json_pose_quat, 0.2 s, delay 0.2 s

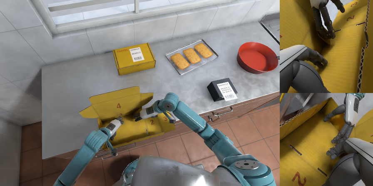R 392 -75 930, 10 -1 -99, 8 100 0, 96, tips 15 -12 123, 21 106 124, 5 106 125. L 366 101 916, 2 -1 -100, -75 66 -2, 88, tips 15 4 124, 21 -98 125, 4 -98 125. Base. Camera 147 39 1777, 43 -13 -89, -26 -97 1
{"right": {"position": [0.392, -0.075, 0.930], "rotation": [0.050, 0.040, 0.998, -0.004], "gripper": 0.096, "thumb": [0.015, -0.012, 0.123], "index": [0.021, 0.106, 0.124], "middle": [0.005, 0.106, 0.125]}, "left": {"position": [0.366, 0.101, 0.916], "rotation": [0.007, -0.410, 0.912, -0.006], "gripper": 0.088, "thumb": [0.015, 0.004, 0.124], "index": [0.021, -0.098, 0.125], "middle": [0.004, -0.098, 0.125]}, "base": [0.000, 0.000, 0.000]}

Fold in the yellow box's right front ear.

{"right": {"position": [0.349, -0.147, 0.938], "rotation": [0.009, 0.060, 0.998, -0.001], "index": [0.021, 0.106, 0.125], "middle": [0.004, 0.106, 0.125]}, "left": {"position": [0.362, 0.103, 0.899], "rotation": [0.001, -0.411, 0.912, -0.001], "gripper": 0.090, "thumb": [0.017, 0.003, 0.125], "middle": [0.004, -0.105, 0.126]}}
